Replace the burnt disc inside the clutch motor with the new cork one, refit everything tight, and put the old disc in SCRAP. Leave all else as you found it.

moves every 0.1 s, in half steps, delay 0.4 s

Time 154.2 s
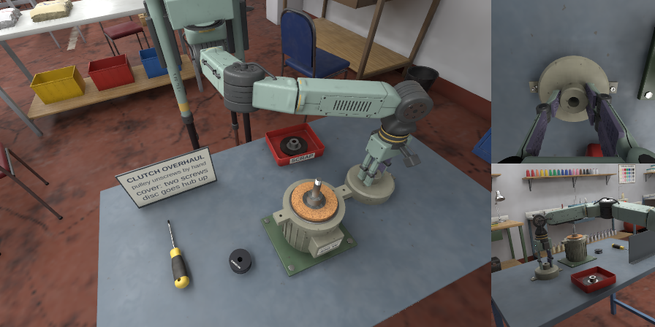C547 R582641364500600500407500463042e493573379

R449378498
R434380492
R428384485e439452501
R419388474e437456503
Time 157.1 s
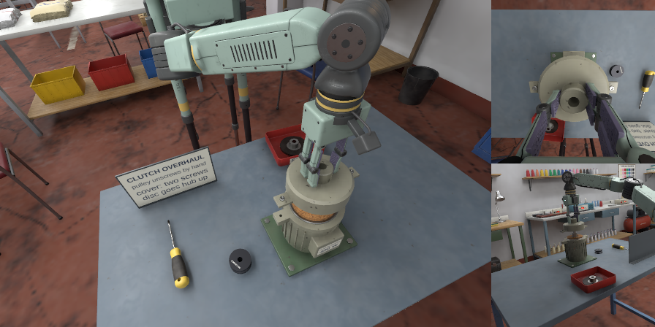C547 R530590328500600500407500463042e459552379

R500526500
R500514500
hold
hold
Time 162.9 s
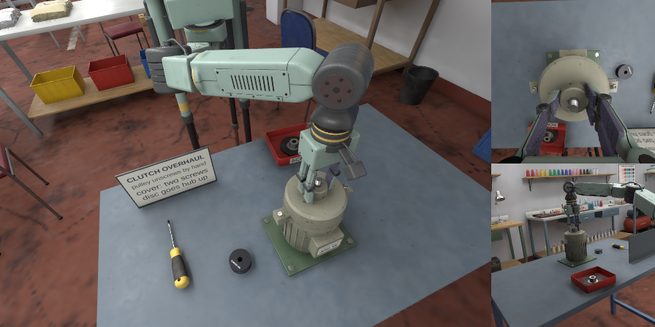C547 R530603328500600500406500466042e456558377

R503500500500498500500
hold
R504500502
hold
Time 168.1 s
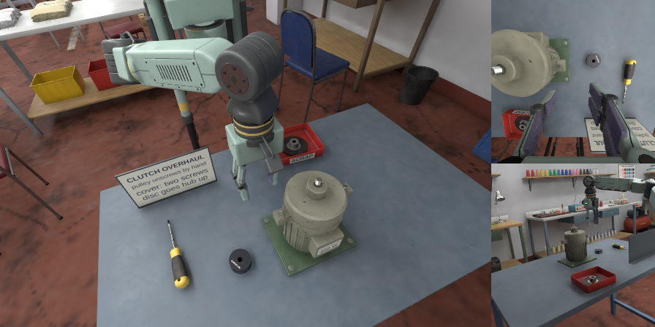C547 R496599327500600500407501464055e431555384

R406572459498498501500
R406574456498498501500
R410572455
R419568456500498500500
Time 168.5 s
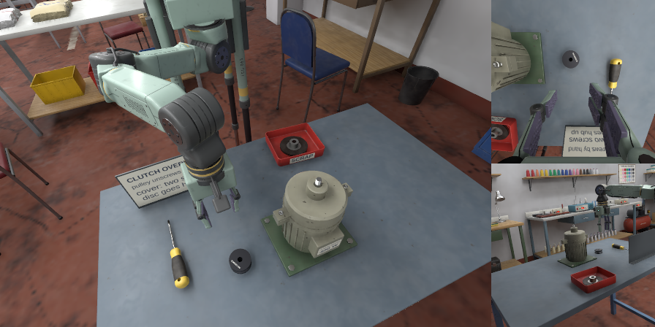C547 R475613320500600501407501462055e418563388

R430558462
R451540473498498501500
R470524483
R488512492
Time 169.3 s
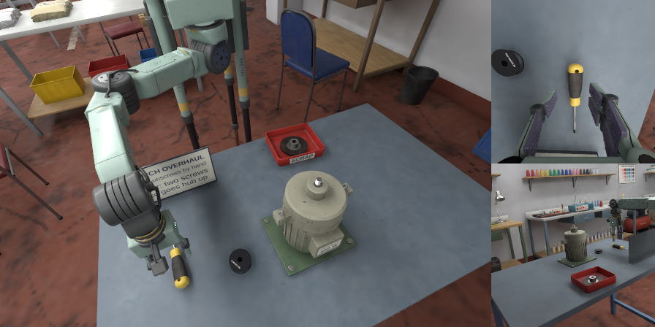C547 R447636305500600501408500460055e412577389

R502512499500500500493
R500526497500502500500
R499536496
R500548497
R502556499
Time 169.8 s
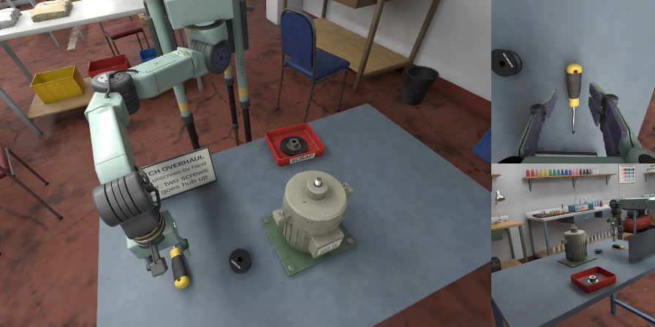C547 R447636305500600500408500460054e412577389

R500548500
R500534500
R500516500
hold
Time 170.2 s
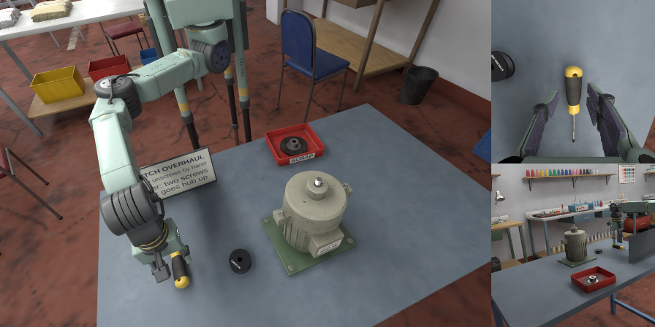C547 R447644305500600500408500461048e412581388

hold
R500498500500500500482
hold
hold
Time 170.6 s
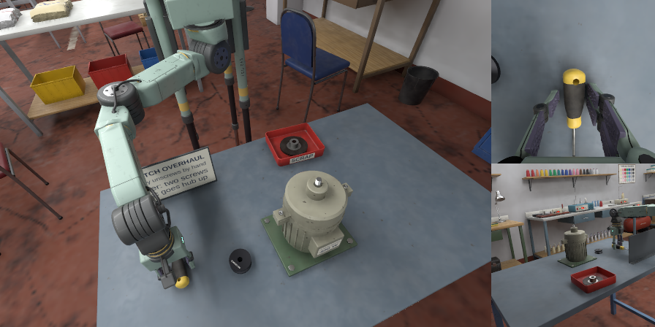C547 R447651305500600500408500461048e412584388

hold
hold
hold
hold
hold
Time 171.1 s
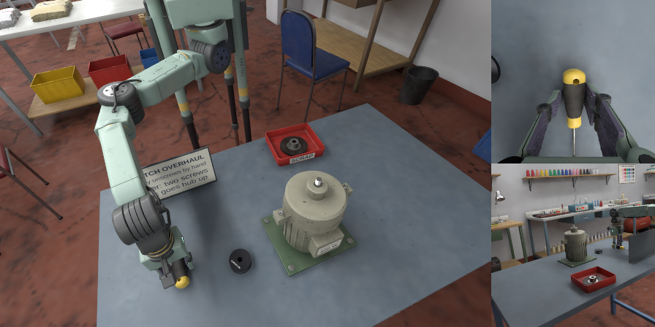C547 R447651305500600500408500461037e412584388

R500488500
R500474500500502500500
R504452499500514500500
R510442497500528500500
R519444495500552500500
R526452494500572500500
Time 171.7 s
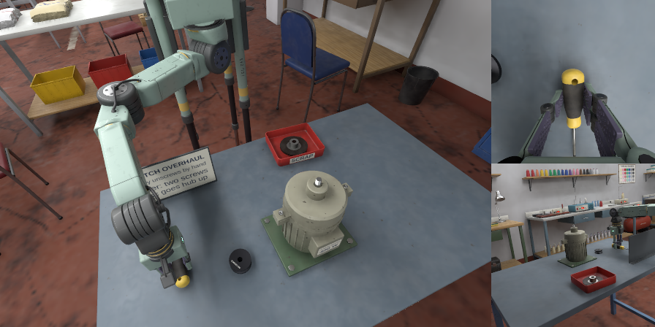C547 R447650305500600500408500461032e412584388

R530460493500586500500
R530464493500590500500
R533466493500594500500e524486488
R533468493500594500500
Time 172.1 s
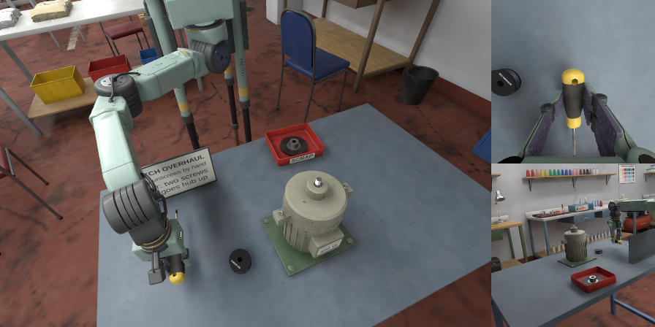C547 R449639304500600500401500487032e413578387

R533468493500594500500
R536470496500588500500
R543472501500572500500
R548480507500554500500
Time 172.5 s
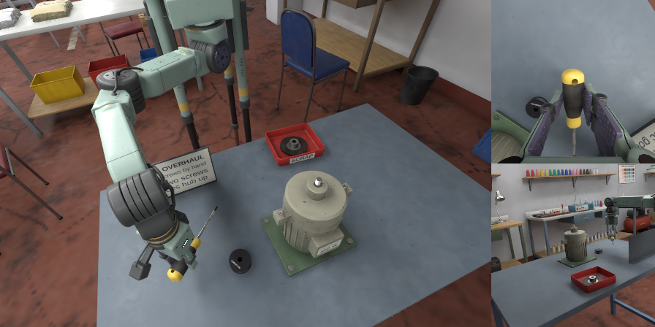C547 R456631302500600500413500550032e418574385

R551490515502532499500
R548496517
R538498515500502500500
R530498511
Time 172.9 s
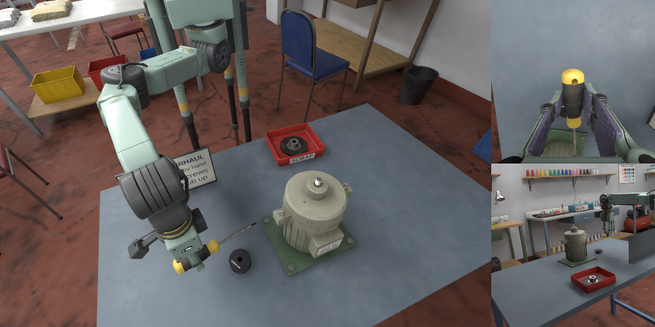C547 R464625302500600500454500589032e423570383

R516500507
hold
R500500500
hold
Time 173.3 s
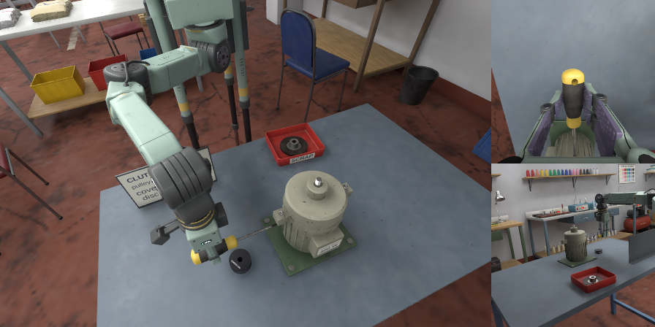C547 R473625305500600500463500593032e426569382

R500496500
R500478500
R500456500
R505436503
R512422505
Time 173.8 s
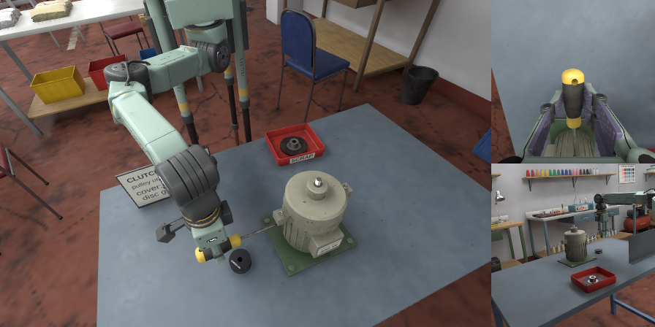C547 R475625306500600500463500593032e426569382

R525414508
R534414513
R548418520
R559424524
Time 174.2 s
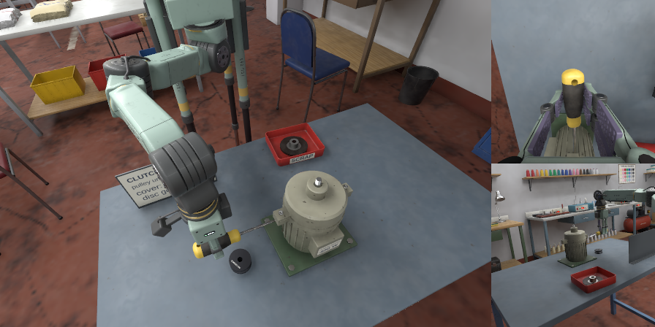C547 R475617306500600500463500593033e427565382

R569436526
R574446530
R574460530
R567474527
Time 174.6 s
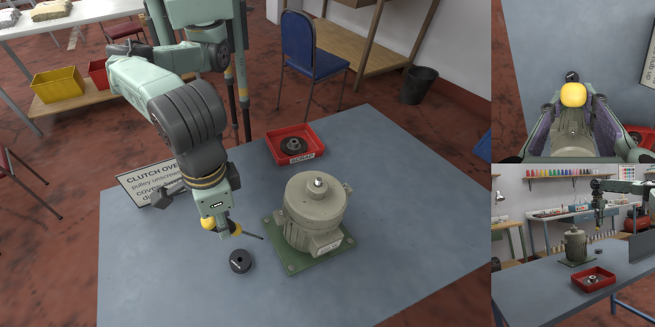C547 R482599309500600500463500593032e433556383

R555486522502500499500
R544492518
R527496511
R516498507
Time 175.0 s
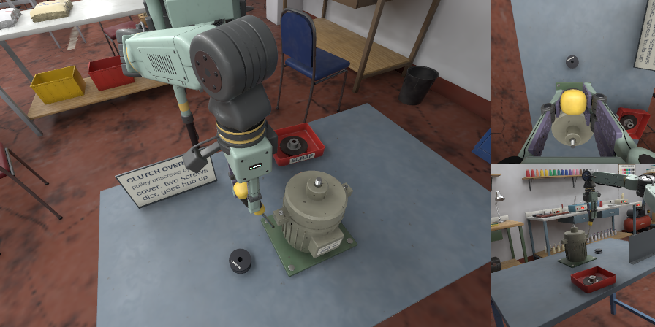C547 R497588314500600500463500593031e442550382

R507500502
hold
hold
R500500500500500500490
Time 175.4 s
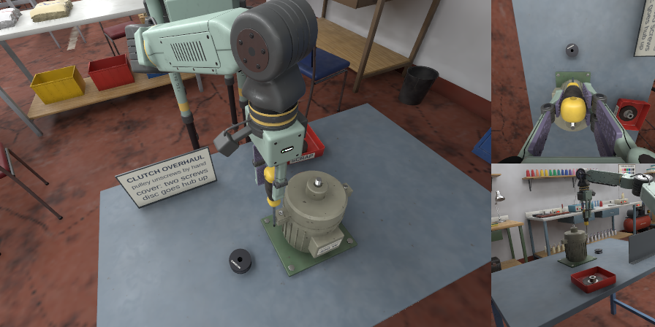C547 R506586318500600500463500593032e447549382

R500500500500500500490
R500500500500500500490
hold
hold
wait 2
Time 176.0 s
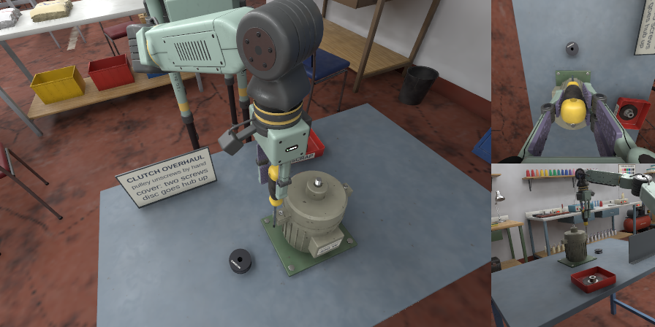C547 R507586318500600500463500593031e448549382

hold
R498496501
R497486500
R496470498
R499448498
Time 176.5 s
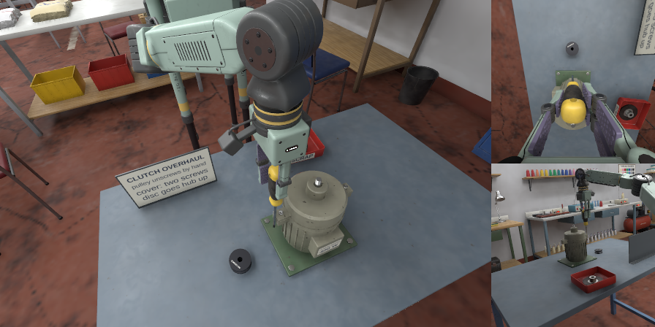C547 R507586318500600500463500593031e448549382

R500430500
R501436502
R500458500
R499480498
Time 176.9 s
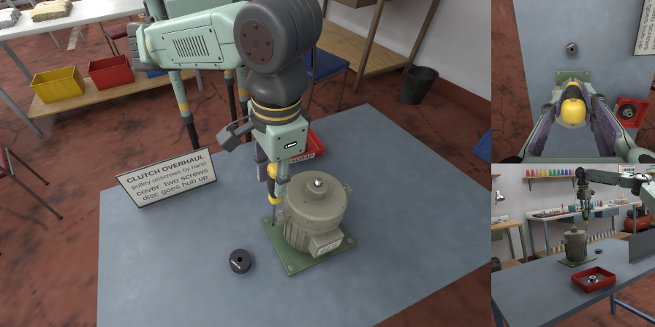C547 R506583318500600500463500593031e448548382

R500494500
hold
hold
R500500500500488500500
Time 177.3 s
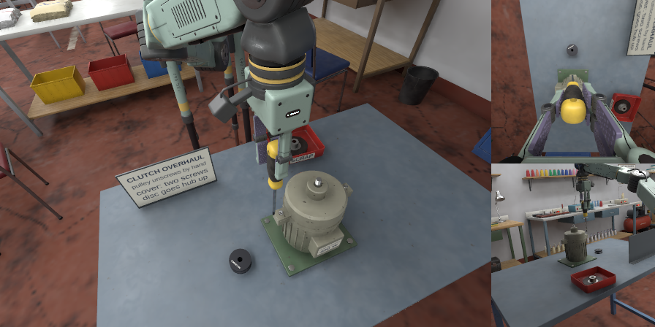C547 R506571318500600500463500593031e454543384

R500500500500474500500
R503500500499450498500
R503500500499426498500
R503500500500408500500
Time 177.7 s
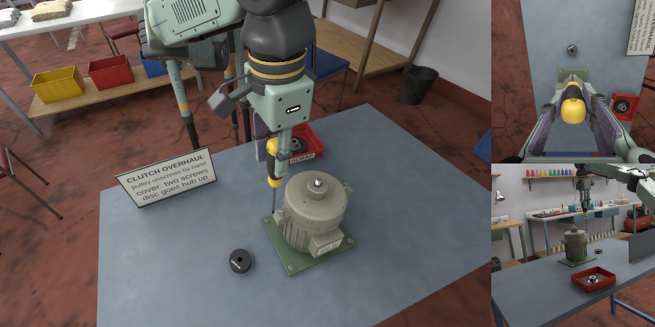C547 R506570318500600500463500593031e455543384

R504500499498398501500
R506500501498394501500
R504498502500392500500
R504500502500390500500
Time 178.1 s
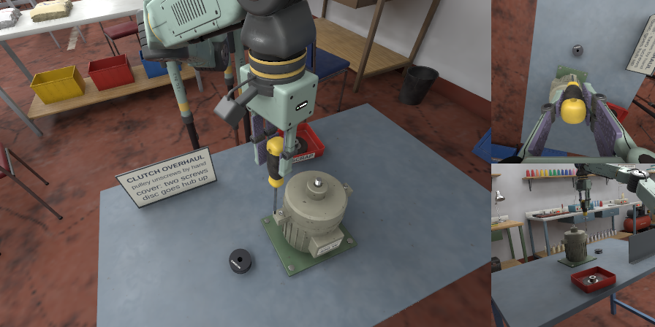C547 R507570318501600500434501575031e454544384

R506500501500388500500
R504500499500390500500
R504500502500390500500
R504500502500388500500
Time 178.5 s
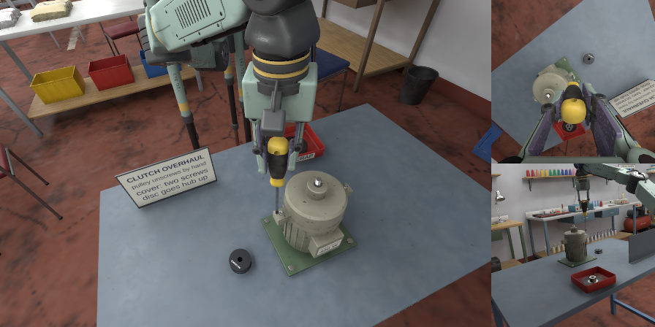C547 R508570318500600500401500510031e455545383

R504500502498392501500
R506500501500390500500
R504500499500390500500
R504500499500390500500
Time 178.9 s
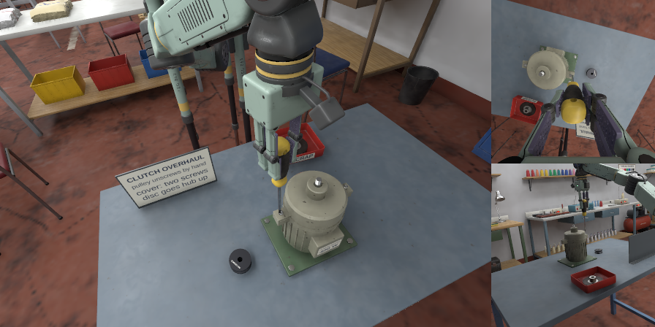C547 R509570318500600500423500436031e456547382

R504500502500390500500
R504498502500390500500
R503498500500392500500
R504500499500400500500
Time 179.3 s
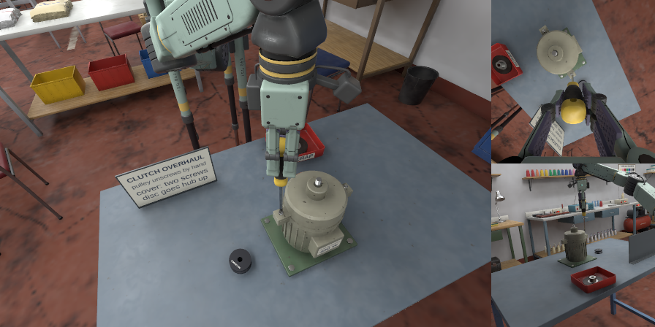C547 R510570319500600500492500400031e457548381

R506502501500412500500
R503500500498438501500
R501500502498460501500
R500498500500480500500
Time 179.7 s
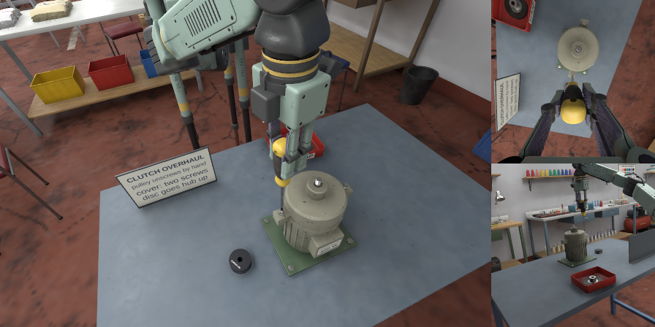C547 R510570319500600500564500423031e458549381

hold
hold
hold
R500508503
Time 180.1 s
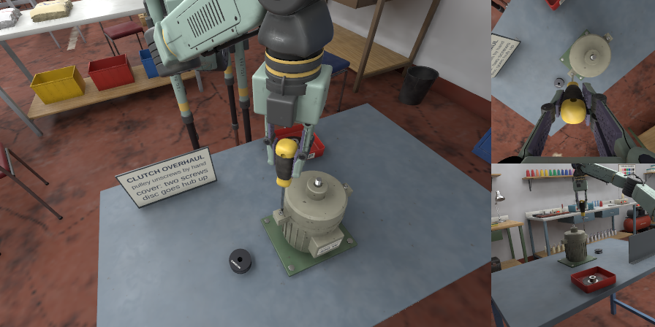C547 R511570319500600500592500462031e459550380

R498516504
R498518501
R500514500
R500508500
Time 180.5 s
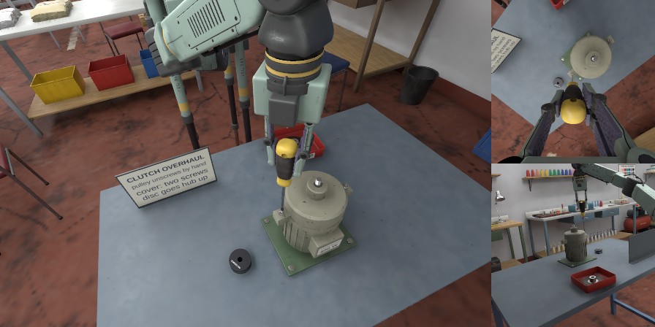C547 R511570319500600500594500465031e459550380

hold
hold
hold
R499508498502532499500
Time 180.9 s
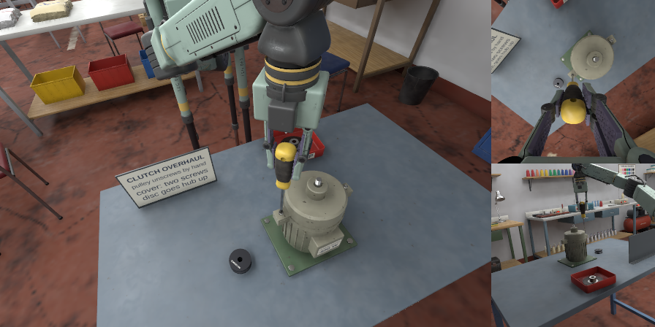C547 R511573319499600500594500465031e457551380

R499508498502568499500
R499508498502594499500
R499508498502608499500
R497508500502614499500
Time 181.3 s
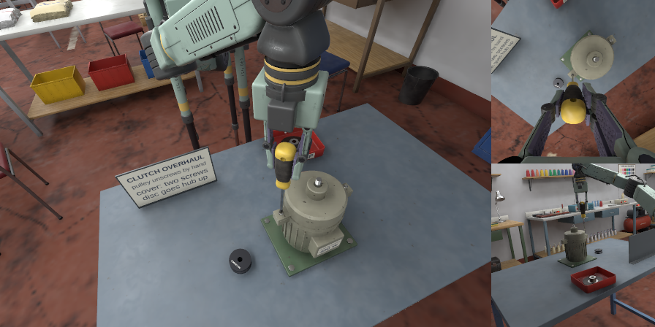C547 R511573319500600500593500463031e456551380

R497508500500618500500
R498508501500620500500
R498506501500616500500e492488506
R498506501502616499500
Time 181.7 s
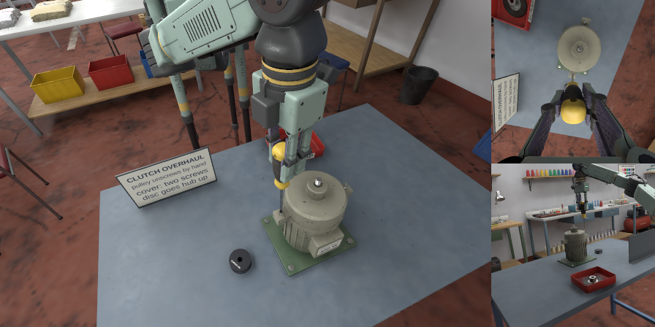C547 R510573319500600500549500413031e456550380

R500506500502618499500
R501506502500618500500
R503506503500618500500
R503506503500618500500
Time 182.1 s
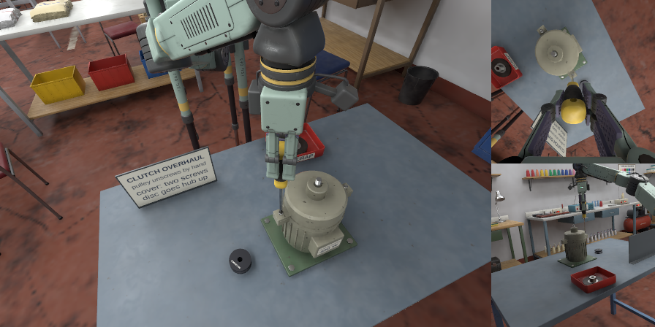C547 R510573320500600500468500405031e454548381

R503506500502616499500
R503506500502618499500
R503506500500618500500
R503506500500616500500
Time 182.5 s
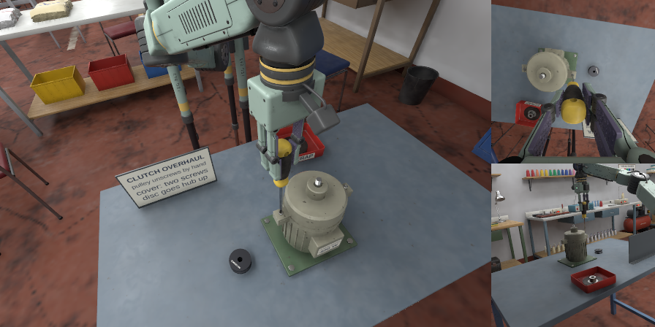C547 R510573320500600500408500461031e453546383

R504506499500618500500
R504506499502616499500
R504506499502616499500
R503506497500616500500
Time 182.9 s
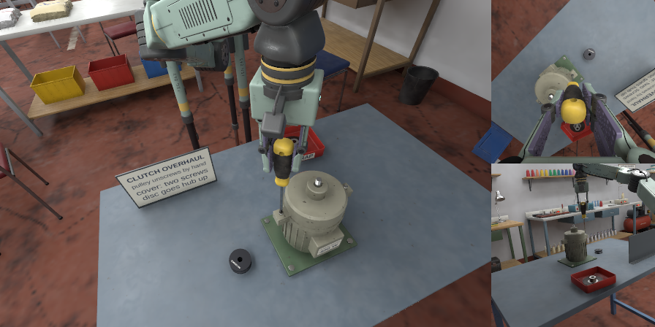C547 R510573321500600500409500542031e453544384

R503506497500616500500
R503506497502606499500
R502504496502584499500
R503498497500544500500
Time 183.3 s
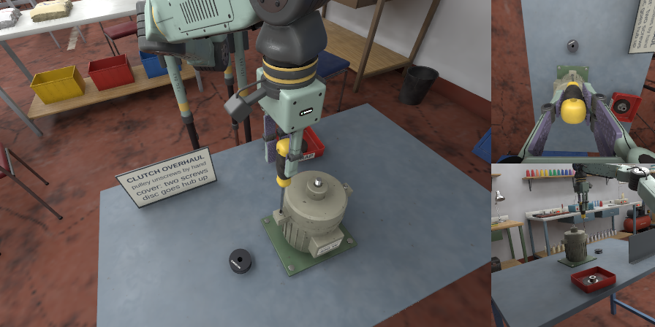C547 R511573321500600500469500595031e454541385

R502490499500504500500
R500490500500466500500
R498494501499438498500
R498500501500414500500
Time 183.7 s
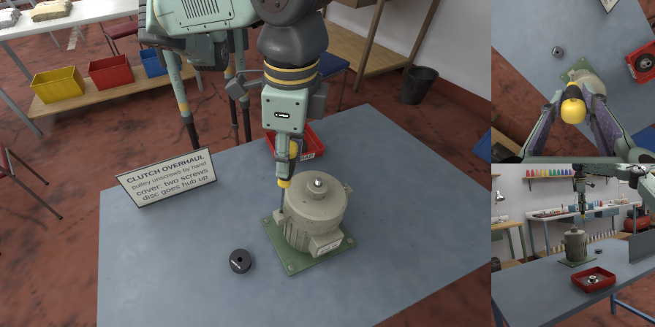C547 R511573320500600500536500593031e455539387

R497498503500394500500
R497500503500384500500
R496500501498384501500
R497500500498384501500
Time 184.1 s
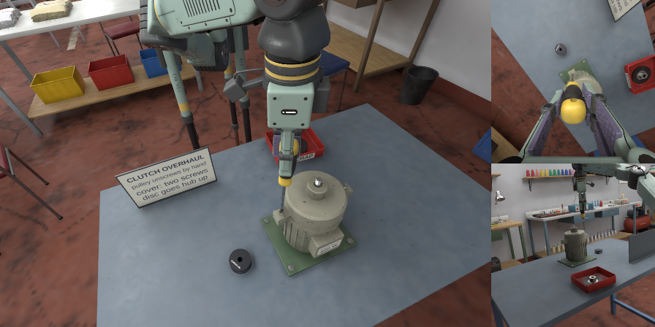C547 R511572320501600500507500600031e456539386

R497500500500382500500
R497500500500384500500
R499498498500384500500
R499500498500384500500
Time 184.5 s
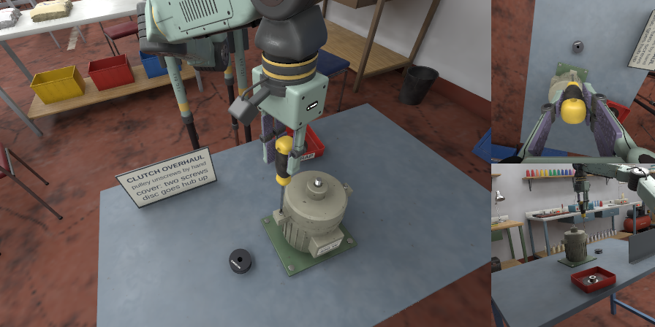C547 R510572321500600500432500574031e455541385

R499500498500384500500
R497500497498386501500
R500500497498384501500
R500500497500384500500
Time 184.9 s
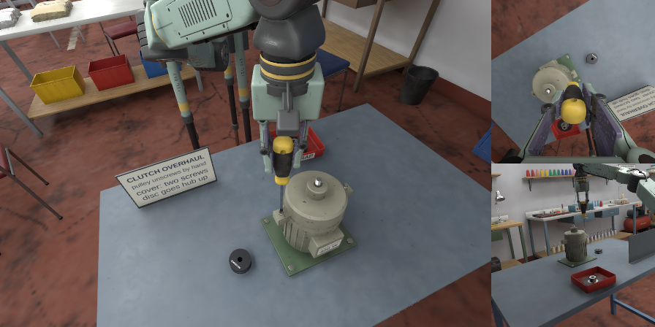C547 R510572320500600500400500499031e454544384

R500500497500386500500
R500500497500386500500
R503500497500386500500
R503500497500384500500
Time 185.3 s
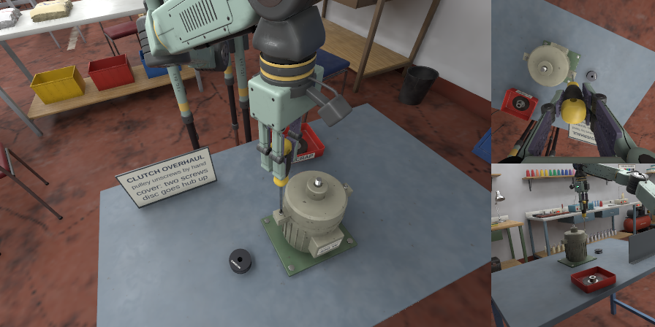C547 R510572320500600500434500425031e454546382

R502500499500382500500
R503498500500384500500
R503498500498386501500
R504500499498400501500
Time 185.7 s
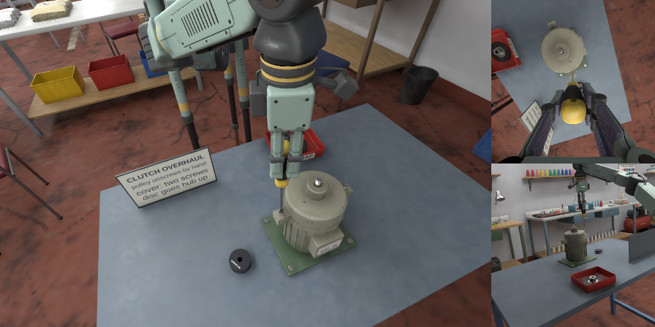C547 R510572319500600500510500401031e455548381

R503502500500418500500
R501508502500454500500
R500514500500482500500
R500512500
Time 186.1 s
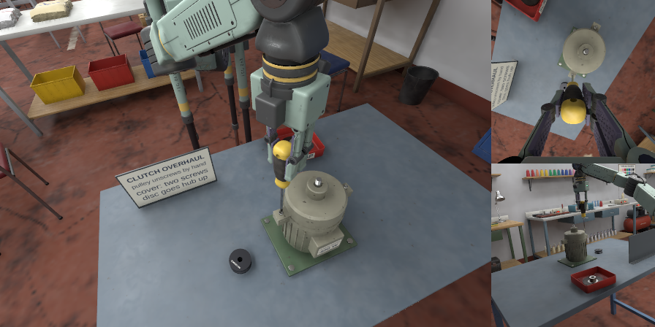C547 R511572319500600500580500439031e456549381

hold
hold
hold
R499506498502534499500
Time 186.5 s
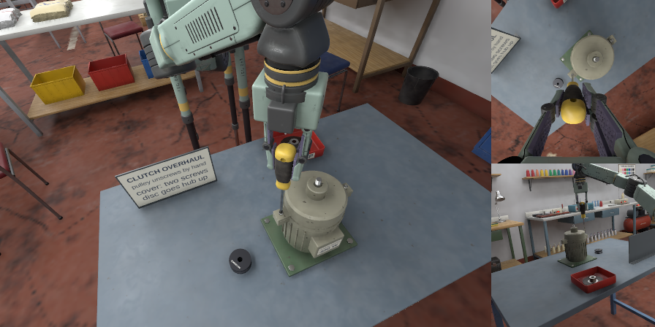C547 R511573319500600500594500465031e456551380

R499506498502568499500
R497506500502596499500
R497506500500608500500
R497506500502618499500
R497506500502618499500
